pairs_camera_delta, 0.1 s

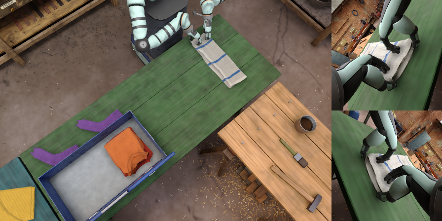R 192 -457 1683, 0 34 94, 88 44 -16, 36, tips 13 17 104, 17 66 105, 3 65 105. L 266 -504 1700, 0 34 94, -24 -91 33, 34, tips 13 -17 105, 18 -65 105, 3 -64 105. Base. Camera 1470, 2 -31 -95

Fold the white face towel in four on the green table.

R: position x=+0 y=+2 z=+3 rotation rx=+0.3 ry=-0.6 rz=+0.2 grip=-7 thumb thumb_x=+0 thumb_y=+2 thumb_z=+0 index index_x=+0 index_y=-5 index_z=+0 middle middle_x=+0 middle_y=-4 middle_z=+0 | L: position x=+0 y=+1 z=+2 rotation rx=+0.5 ry=-0.2 rz=+0.0 grip=-7 thumb thumb_x=+0 thumb_y=-4 thumb_z=+0 index index_x=+0 index_y=+5 index_z=+0 middle middle_x=+0 middle_y=+3 middle_z=+0 | base forward=+0 left=+0 turn_left=+0.0
